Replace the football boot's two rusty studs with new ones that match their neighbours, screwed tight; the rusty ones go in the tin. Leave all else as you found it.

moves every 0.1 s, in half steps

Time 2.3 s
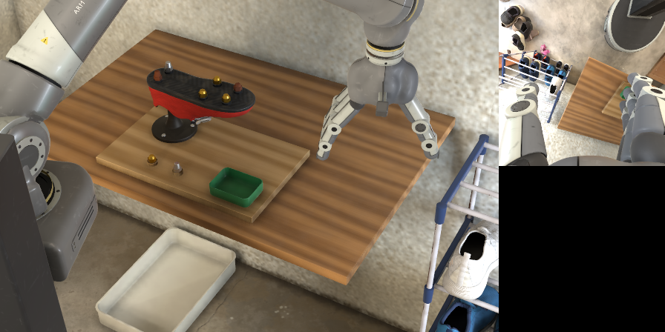C540 R550722533500600500402500518152t500408676i530590678m500590678r470590678e455632555

hold
Ri500503499r500503499
Ri500513494r500513494
Ri500520490r500520490
Ri500527483r500527483
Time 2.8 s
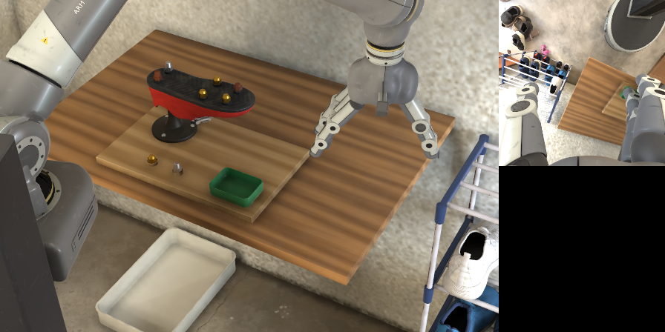C540 R550722533500600500402500518152t500408676i530606671m500590678r470606671e456632555

Ri500521485r500521485
Ri500513490r500513490
Ri500507494r500507494
hold
hold
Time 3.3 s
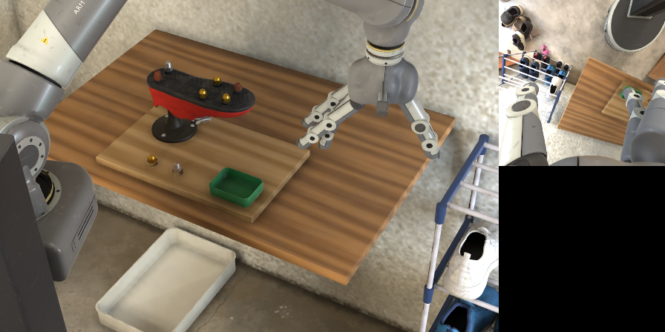C540 R550722533500600500402500518152t500407676i530624657m500590678r470624657e456632555

R500502500
R500510500e500510500
R500520500e500522500
R500530500e500532500
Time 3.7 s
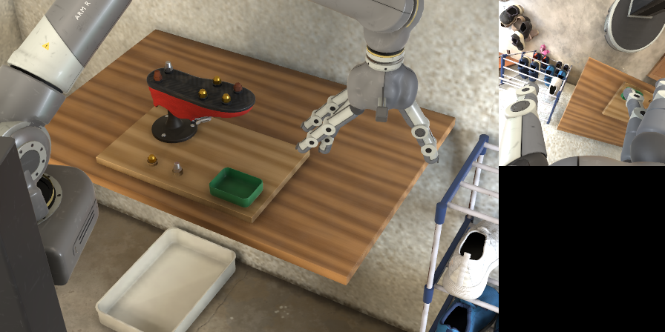C540 R550725533500600500402500518152t500407676i530625657m500590678r470625657e456635555

R500538500e500538500
R500546500e500542500
R500552500e501546502
R500548500e501544502
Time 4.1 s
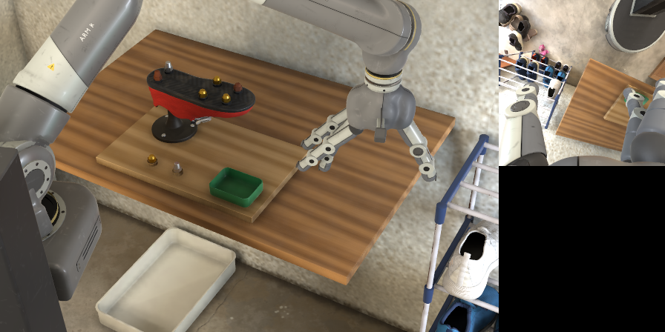C540 R550735533500600500402500518152t500407676i530625657m500590678r470625657e456644555

R498540501e498540501
R497538499e498540501
R499540498e500540500
R500538500e500538500
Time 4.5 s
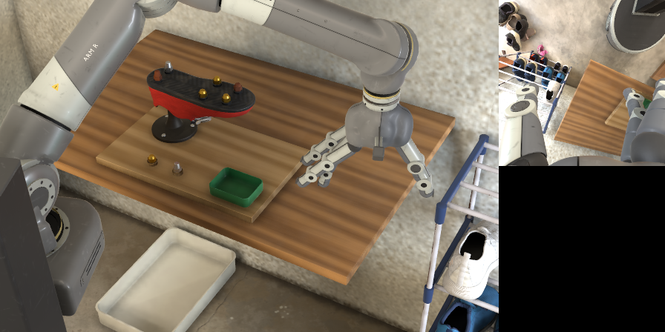C540 R550745532500600500402500518152t500407676i530625657m500590678r470625657e456653555

R500538500e500538500
R500538500e500538500
R500538500e500538500
R500536500e498538501
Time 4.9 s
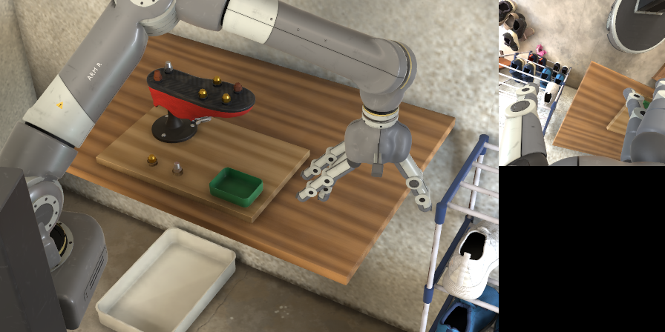C540 R550753533500600500402500518152t500407676i530625657m500590678r470625657e456662555

R498538501e498538501
R498540501e500540500
R500540500e500540500
R502536499e500538500
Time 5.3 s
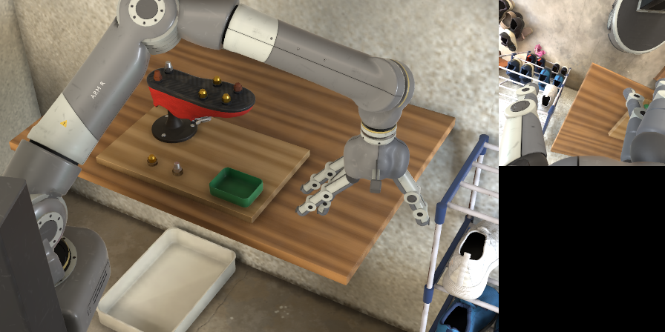C540 R550762533500600500402500518152t500407676i530625657m500590678r470625657e456671555

R500534500e500536500
R499536498e500536500
R500538500e500536500
R500536500e500536500
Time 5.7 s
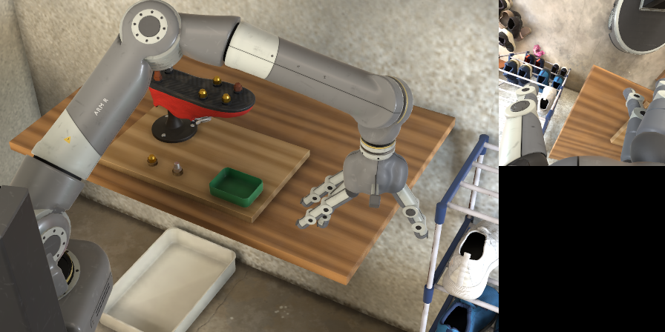C540 R550770533500600500402500518152t500407676i530625657m500590678r470625657e456679555

R500534500e498536501
R498534501e500536500
R500532500e497534499
R500524500e497532497
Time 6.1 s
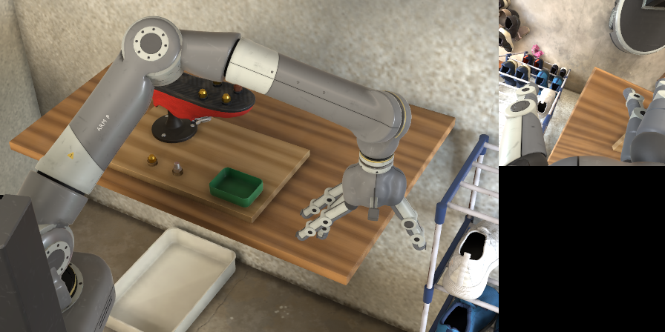C540 R550778533500600500402500518152t500407676i530625657m500590678r470625657e456687555

R500514500e497520497
R500504500
hold
hold
hold
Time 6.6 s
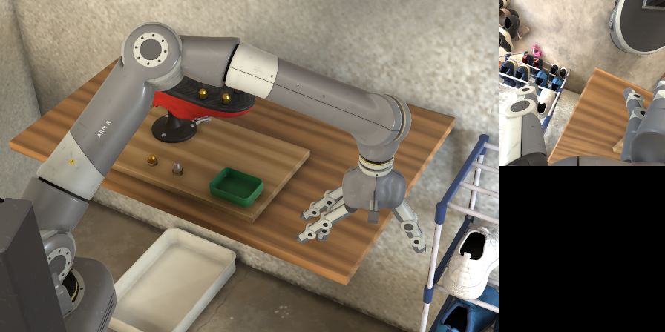C540 R550779533500600500402500518152t500407676i530625657m500590678r470625657e456689555

hold
R487496511500494500500t500507500m500494500
R471488525500488500500t500512500m500488500
R449478543500476500500t500511500m500489500
